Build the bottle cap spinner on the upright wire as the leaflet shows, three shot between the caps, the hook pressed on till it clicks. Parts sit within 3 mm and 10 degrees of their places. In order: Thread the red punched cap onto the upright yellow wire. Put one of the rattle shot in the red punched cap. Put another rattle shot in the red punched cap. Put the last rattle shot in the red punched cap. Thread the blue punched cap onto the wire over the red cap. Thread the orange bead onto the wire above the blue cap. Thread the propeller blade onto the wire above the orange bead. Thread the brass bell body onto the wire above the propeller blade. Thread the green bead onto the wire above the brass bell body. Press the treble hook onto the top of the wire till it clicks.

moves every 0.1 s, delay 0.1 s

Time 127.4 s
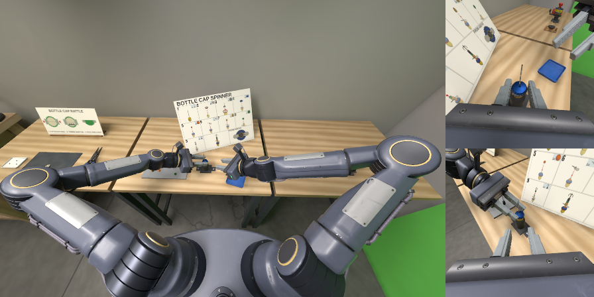C549 R491636349434557548558500581031e598567304 L474649363583547530533500406031e372587298

L500499499500500500510
L500499499500500500507
hold
hold
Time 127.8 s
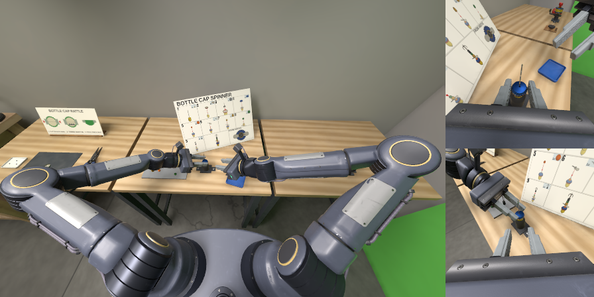C549 R491636349434557548558500581031e598567304 L474649363583547530533500406038e372587298

L500499499
L495498497
L488498495
L481497494500496500500
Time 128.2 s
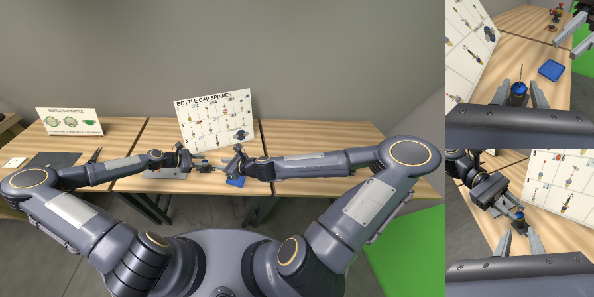C549 R491636349434557548558500581031e598567304 L473648362583547530533500406038e372587297

L475497494499491501500
L471498495498487501500
L469498496499486501500e491494468
L467499497499485501500
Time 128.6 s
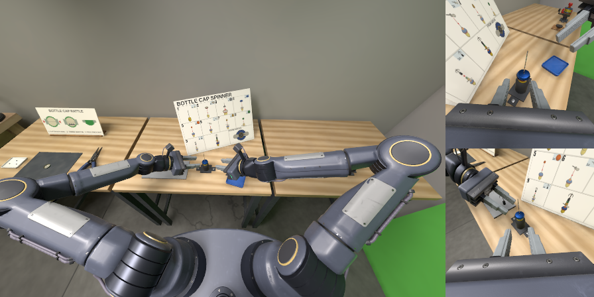C549 R491636349434557548558500581031e598567304 L462647361579548539545499411038e369583287

L467499497499484501500
L467500497499483501500
L468501498498482501500
L467501499498481501500
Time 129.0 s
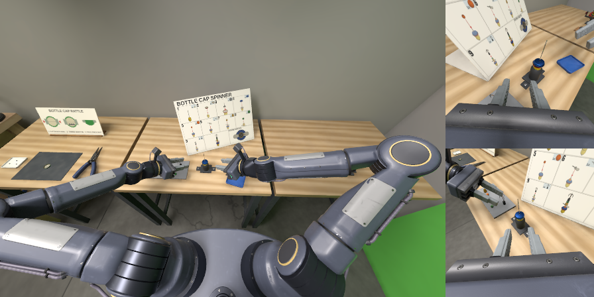C549 R491636349434557548558500581031e598567304 L447647360566550556565499424038e366580273

L467501499499482501500
L467503498499482501500
L466504498499481501500
L468505499498481501500
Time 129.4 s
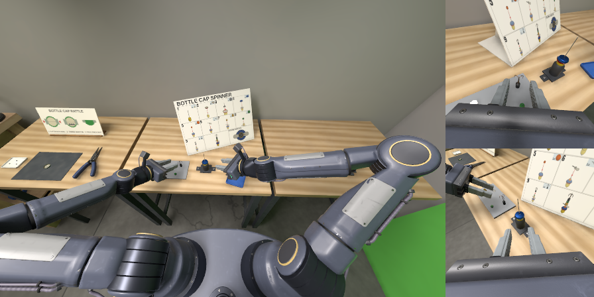C549 R491636349434557548558500581031e598567305 L432649360548552571584498445038e367577263

L469506500498482502500
L472508500499483502500
L476509500499484501500
L482511500499484501500e498503509
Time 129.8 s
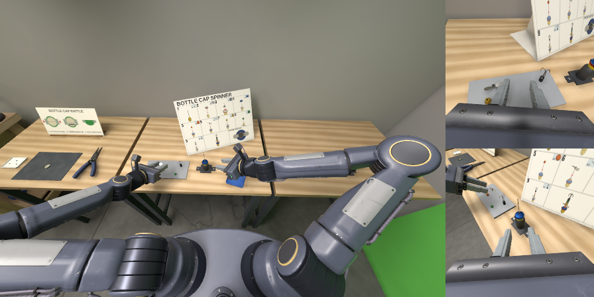C549 R491636349434557548558500581031e598567305 L418652360525555580595499470038e367576260

L487511501499485501500e498505515
L493510501499487501500e497507516
L496508500499488501500e498508517
L499504499499493501500e499505511
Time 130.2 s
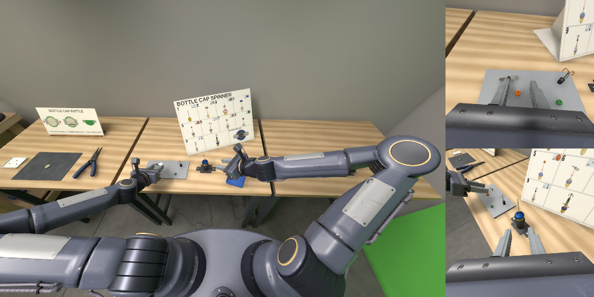C549 R491636349434557548558500581031e598567305 L412657361506556582600500493038e366578264

hold
hold
L501502500500500500483
L501504500
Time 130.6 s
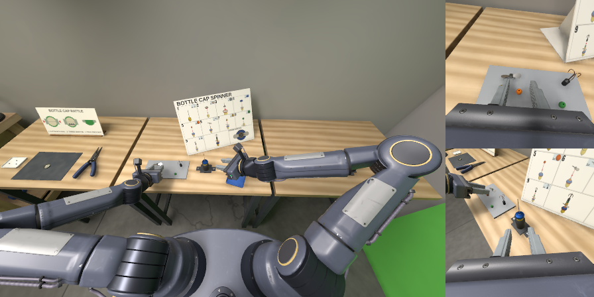C549 R491635349434557548558500581031e598567304 L411658361501557582600500499038e366580267

L500504500
L500504499
L501505499
L501505499
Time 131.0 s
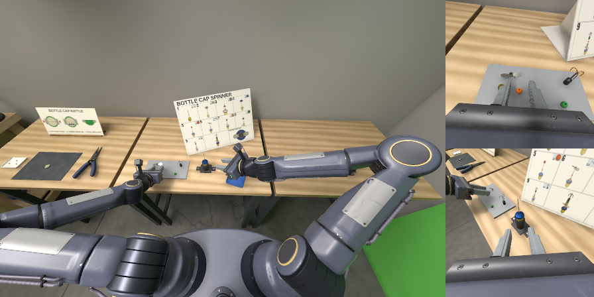C549 R491635349434557548558500581031e598567304 L412660361501557582600500499025e365582268

L501505499
L501505499
hold
hold
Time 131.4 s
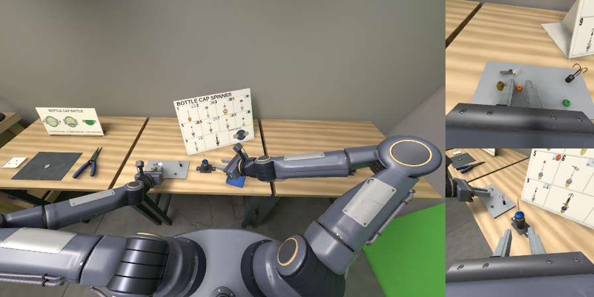C549 R491635349434557548558500581031e598567304 L412663361501557582600500499021e364586268

hold
L500499499500500500488
hold
hold
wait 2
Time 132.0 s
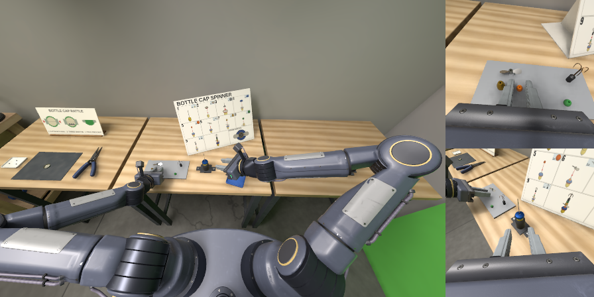C549 R491635349434557548558500581031e598567304 L412663361501557582600500499017e364586268

hold
hold
L501499499500500500496
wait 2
L501490499500503500500
L503481500500507500500
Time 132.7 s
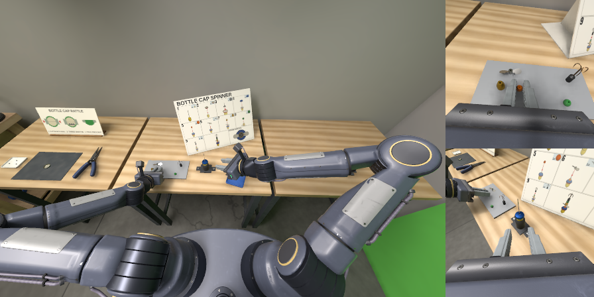C549 R491635349434557548558500581031e598567304 L412662361501557582600500498012e364586268

L509472500501510500500
L516466500501513500500
L524467500500515500500
L531469501500517500500
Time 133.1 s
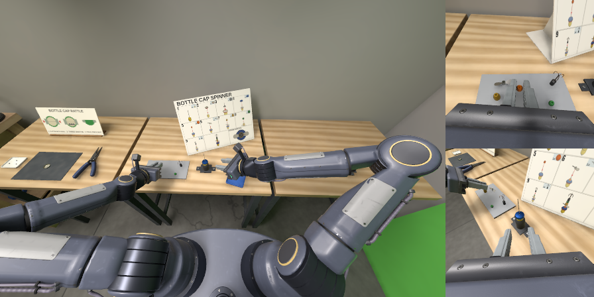C549 R491635349434557548558500581031e598567304 L417650361515557581598501482012e369572264

L534472501500518500500
L536475501500519500500
L537478501501519499500
L539480501501519499500
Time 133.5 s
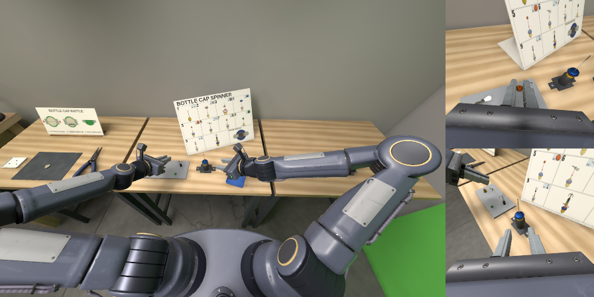C549 R491635349434557548558500581031e598567304 L432639362536558573590500456012e377560264

L540482501500519500500
L540484501500519500500
L540486501500519500500
L541488501500519500500
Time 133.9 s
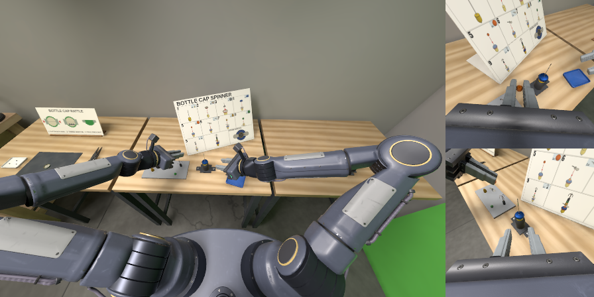C549 R491635349434557548559500581031e598567304 L449631362556557560573500432012e381555270

L541491501500519500500
L539493501500518500500e502507530
L534497500500516500500e500510529
L528500499500515499500e501511527
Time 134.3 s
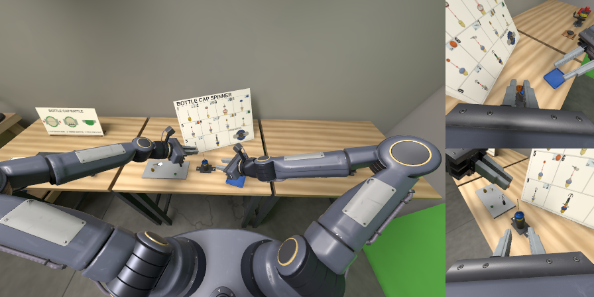C549 R491636349434557548558500581031e598567304 L466628363570558542551500414012e383556282

L519504499500514499500e500513524
L511506499500512500500e498514519
L506504499501507500500
hold
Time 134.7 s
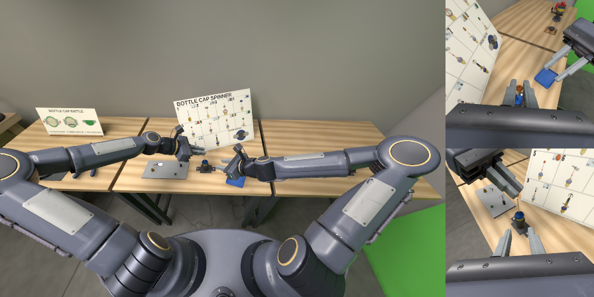C549 R491636349434557548559500581031e598568304 L474630363577557528534500406012e383561292

hold
hold
L500500499
L500502499
L500504499
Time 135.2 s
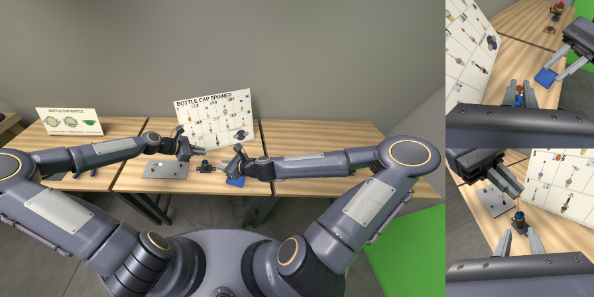C549 R491636349434557548558500581031e598568304 L474630363577557528534500406012e383562293

L500505499
L500505499
hold
hold
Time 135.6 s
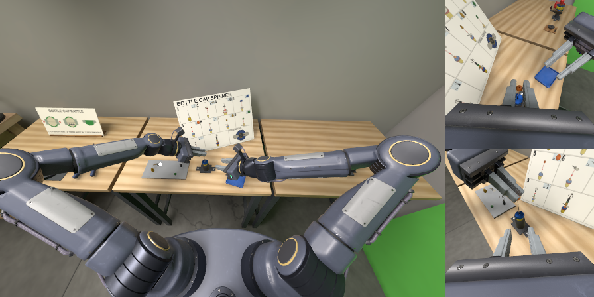C549 R491636349434557548558500581031e598568304 L474633363577557528534500406012e382564294

hold
L500509499
L500520499
L501525499
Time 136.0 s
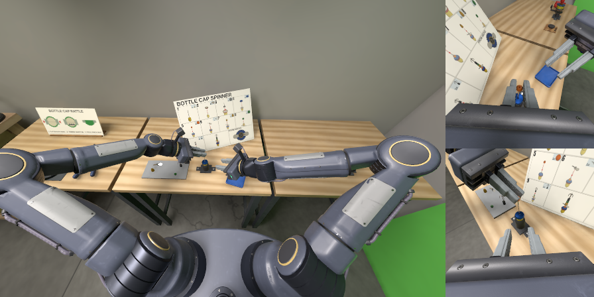C549 R491636349434557548558500581031e598568305 L474635363577557528534500406012e382565295

L501524499
L500519499
L500513499
L500506499
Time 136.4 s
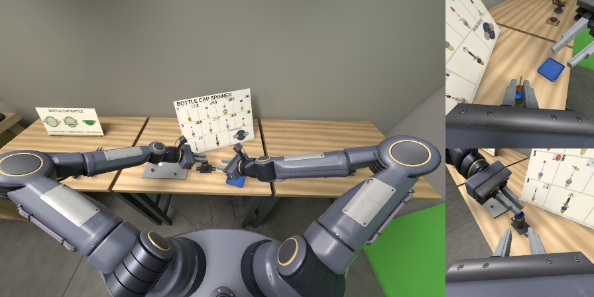C549 R491636349434557548558500581031e598568304 L474645363578557528533500406012e380572300

hold
hold
hold
hold
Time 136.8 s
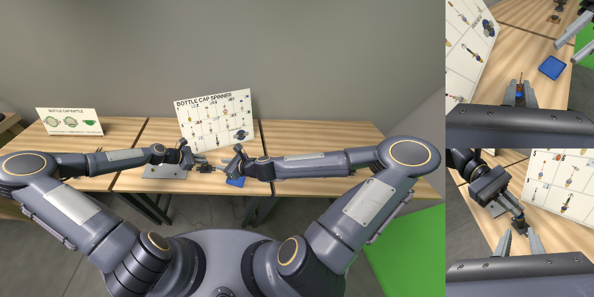C549 R491636349434557548558500581031e598568304 L474647363577557528534500406012e380573300

hold
L500500499500501500510
L500500499500501500507
hold
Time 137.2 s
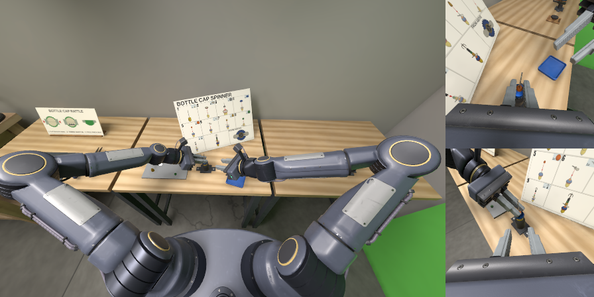C549 R491636349434557548558500581031e598568304 L474647363578557527533500406012e380573300

hold
L500499499
L491498497
L478497494
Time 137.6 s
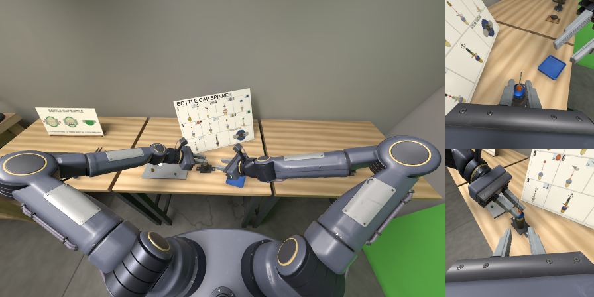C549 R491636349434557548558500581031e598568304 L474647363578557527533500406019e380573300

L464498495
L453500499e483507472
L447502502e483511473
L445504504
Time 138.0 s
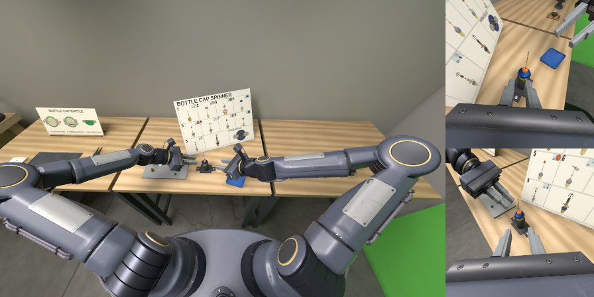C549 R491636349434557548558500581031e598567304 L459646362578557527533500406019e374574290

L446505505500500499500
L447506505
L447508506e491515491
L447509507e492517495
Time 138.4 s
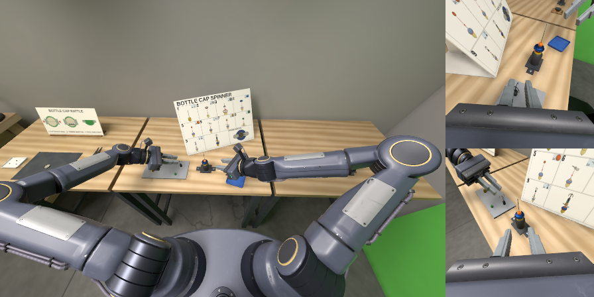C549 R491636349434557548558500581031e598567304 L435649364578556527533500406019e369579282

L453510506e494516499
L457511506e495517503
L469512505
L482513504501500500500
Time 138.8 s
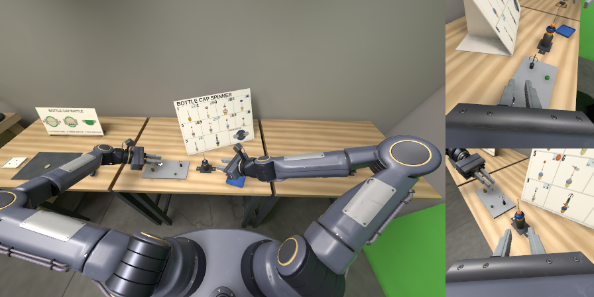C549 R491636349434557548558500581031e598567304 L413653368578556527533500406019e366586281

L492509502
L498503500500500500500
hold
L502499499
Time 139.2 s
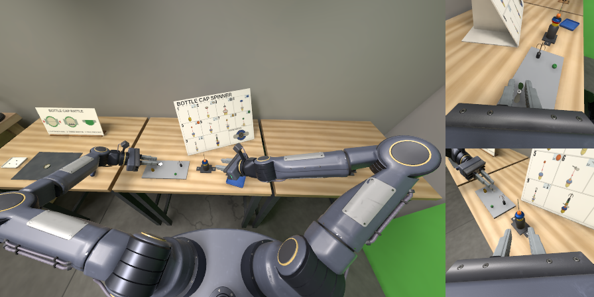C549 R491636349434558548558500581031e598567304 L408657369579556527533500406019e365590283

hold
hold
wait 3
L501501499500500500497
L501503499500500500497
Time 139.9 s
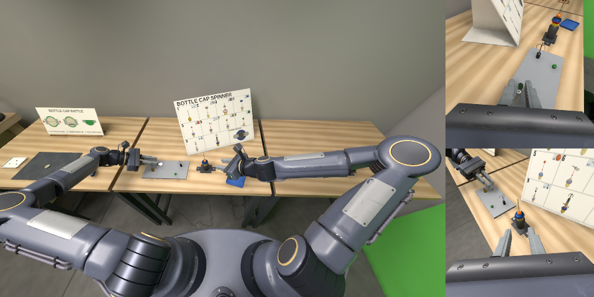C549 R491636349434557548558500581031e598567304 L408657369579556527533500406019e365590283

L501505499
L501505499
L501505499
L501504499
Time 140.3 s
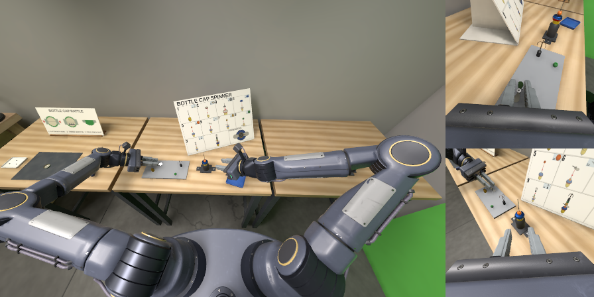C549 R491636349434558548558500581031e598567304 L408660369579555527533500406016e365592283

L501504499
L500504499
L500502499
L501500499
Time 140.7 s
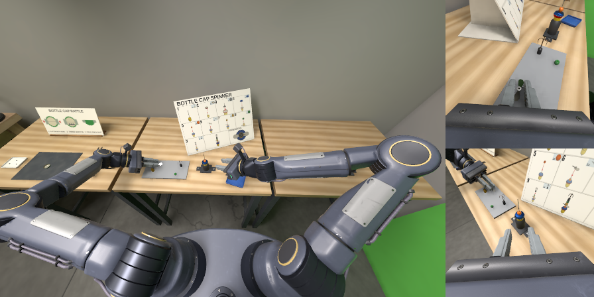C549 R491636349434557548558500581031e598567304 L408662369579556527533500406016e365593284

hold
hold
L501499499500500500491
hold
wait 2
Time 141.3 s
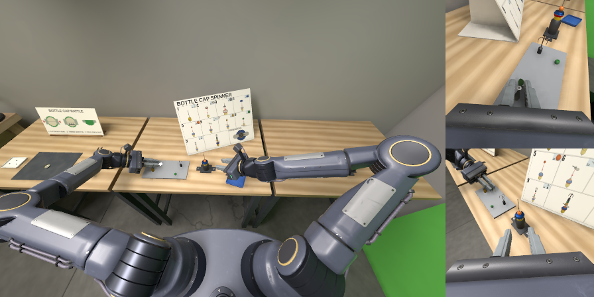C549 R491636349434557548558500581031e598567304 L408662369579556527533500406016e365593284

hold
hold
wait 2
L503486499
L507472499500501500500
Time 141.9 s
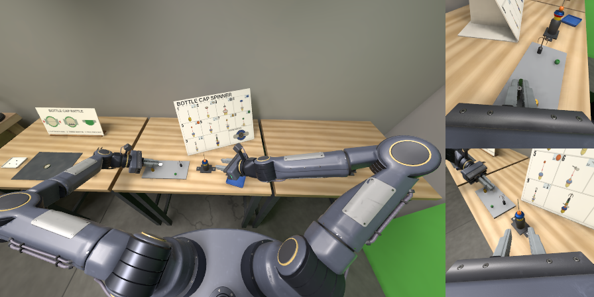C549 R491636349434558548558500581031e599567304 L408662369579556527533500406008e365593284

L518462497e505477495
L529458496500502500500
L538462496500503500500
L545467496500503500500
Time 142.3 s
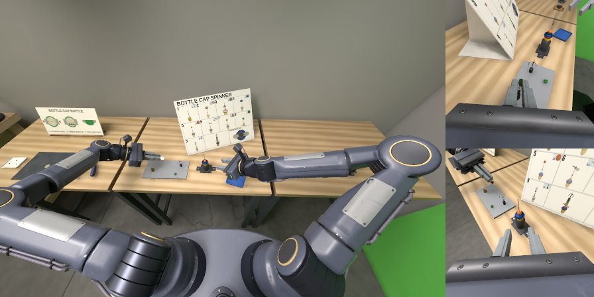C549 R491635349434557548558500581031e598567304 L417645368579556525531500405008e367583282

L549471495501503500500
L551474494501503500500e510482505
L552478494500503500500e510486508
L551482495500503499500
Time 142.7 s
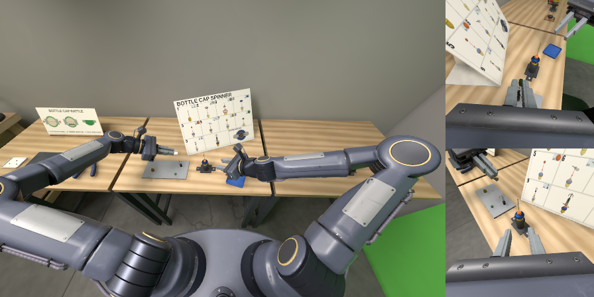C549 R491636349434557548558500581031e598568304 L439634366580556522526500403008e372572283

L553484495500503499500
L553487494500503500500
L550492495
L544496495500502500500e510498519
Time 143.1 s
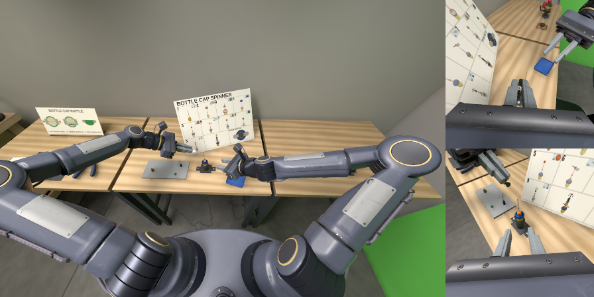C549 R491636349434557548558500581031e598567304 L462628364581556518522500402008e378566289

L530502496500502500500
L518507497501502500500
L509505498
L503501499
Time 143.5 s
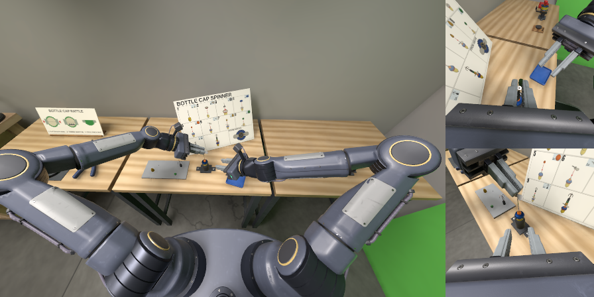C549 R491636349434557548558500581031e598567304 L474629362581556516519500402008e381566296

hold
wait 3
L499500499
hold
hold
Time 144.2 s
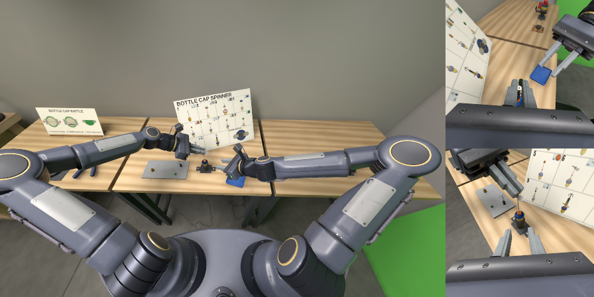C549 R491636349434557548558500581031e598567304 L474630363581556516519500402008e381567296

hold
L501500499
L501502499
L501505499
L500506499
L500504499
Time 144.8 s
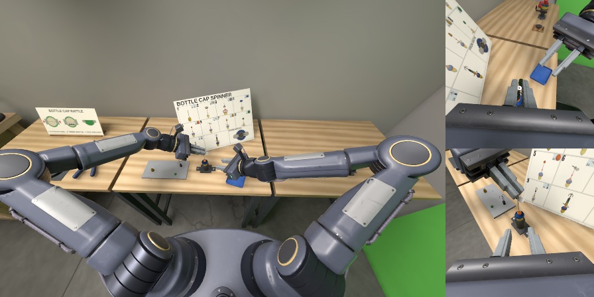C549 R491636349434557548558500581031e598567304 L474631363581556516519500402008e381568297

hold
hold
hold
L500513499
